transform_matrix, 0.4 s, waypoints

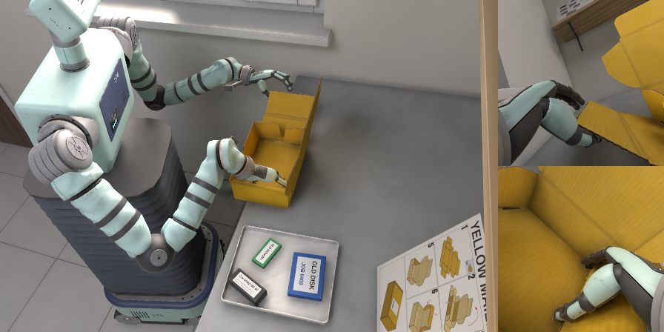R 488 -84 14, 6 16 -98, 99 -13 4, 81, tips 13 -7 103, 18 89 104, 4 90 105. L 519 229 85, 63 -47 -61, -74 -13 -66, 51, tips 12 -7 104, 17 -70 105, 3 -71 105. Base. Camera 568 -804 952, -12 64 -76, 99 7 -9
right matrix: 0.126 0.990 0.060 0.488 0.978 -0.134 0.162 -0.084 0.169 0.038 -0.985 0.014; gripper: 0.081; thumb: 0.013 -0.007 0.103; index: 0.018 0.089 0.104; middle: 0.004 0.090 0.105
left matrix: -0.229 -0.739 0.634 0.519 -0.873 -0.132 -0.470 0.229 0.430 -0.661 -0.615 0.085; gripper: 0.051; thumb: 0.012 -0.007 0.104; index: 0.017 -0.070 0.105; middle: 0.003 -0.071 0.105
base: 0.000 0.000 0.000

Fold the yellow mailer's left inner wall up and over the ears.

right matrix: 0.135 0.990 0.039 0.486 0.976 -0.140 0.170 -0.084 0.174 0.016 -0.985 0.003; gripper: 0.069; thumb: 0.013 -0.005 0.103; middle: 0.002 0.075 0.107
left matrix: -0.372 -0.788 0.491 0.516 -0.748 -0.059 -0.661 0.167 0.550 -0.613 -0.568 0.139; gripper: 0.049; thumb: 0.012 -0.009 0.105; middle: 0.004 -0.071 0.105
